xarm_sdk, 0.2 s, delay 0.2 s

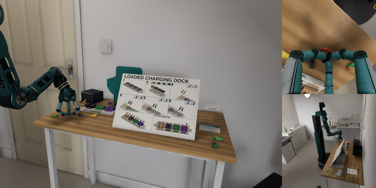R 417 -57 22, 0 -1 -100, -13 99 -1, 13, tips 0 -16 137, 12 7 136, -13 7 136. Base. Camera -416 -767 446, 91 31 -27, 33 -94 3
arm.set_servo_cartesian([417.0, -57.3, 22.4, -179.5, -0.2, -172.4])
arm.set_gripper_position(77)
arm.move_thumb(0.0, -15.8, 136.5)
arm.move_index(12.4, 7.2, 136.0)
arm.move_middle(-12.8, 7.4, 136.3)
base.move(0.0, 0.0, 0.0)

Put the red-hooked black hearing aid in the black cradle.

arm.set_servo_cartesian([362.5, -0.8, 24.9, -179.2, -0.6, -159.9])
arm.set_gripper_position(1)
arm.move_thumb(0.0, -12.1, 134.6)
arm.move_index(9.6, 5.1, 133.8)
arm.move_middle(-8.9, 5.3, 133.9)
base.move(0.1, 0.0, 0.0)
